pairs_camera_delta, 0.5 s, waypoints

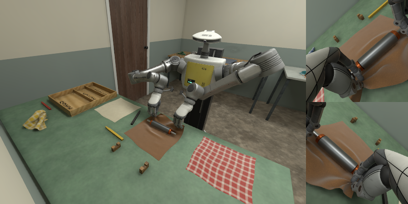R 15 84 946, 0 85 53, -48 46 -74, 0, tips 19 49 131, 24 62 135, 6 62 135, -11 57 132. L 159 141 855, 1 85 53, 70 -38 60, 0, tips 18 -48 133, 25 -61 135, 5 -56 134, -11 -54 132. Base. Camera 1410, 3 -87 -50

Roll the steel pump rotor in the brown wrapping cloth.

R: position x=-8 y=-5 z=-6 rotation rx=+2.7 ry=+0.7 rz=-1.0 thumb thumb_x=+2 thumb_y=+21 thumb_z=-11 index index_x=-2 index_y=-16 index_z=-7 middle middle_x=+0 middle_y=-8 middle_z=-4 ring ring_x=+0 ring_y=+1 ring_z=+0 | L: position x=-2 y=-4 z=-12 rotation rx=+2.0 ry=+0.9 rz=-1.5 thumb thumb_x=+3 thumb_y=-24 thumb_z=-12 index index_x=-4 index_y=+17 index_z=-7 middle middle_x=+1 middle_y=+5 middle_z=-3 ring ring_x=+0 ring_y=+0 ring_z=+0 | base forward=+0 left=+0 turn_left=+0.0
